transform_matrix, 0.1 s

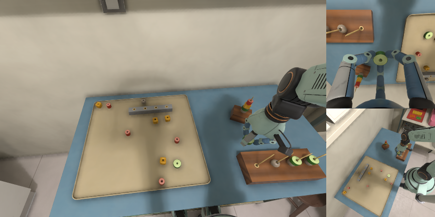R 249 -128 993, 1 1 -100, 55 84 1, 29, tips 0 -22 146, 19 11 147, -21 11 147. Base. Camera 49 201 1469, 61 -7 -79, -11 -99 0
matrix: -0.836 0.549 0.006 0.249 0.549 0.836 0.013 -0.128 0.002 0.014 -1.000 0.993; gripper: 0.029; thumb: 0.000 -0.022 0.146; index: 0.019 0.011 0.147; middle: -0.021 0.011 0.147
base: 0.000 0.000 0.000

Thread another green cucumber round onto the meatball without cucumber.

matrix: -0.836 0.549 -0.002 0.233 0.549 0.836 0.002 -0.180 0.002 0.001 -1.000 1.004; gripper: 0.014; thumb: 0.000 -0.018 0.145; index: 0.013 0.008 0.145; middle: -0.015 0.008 0.145
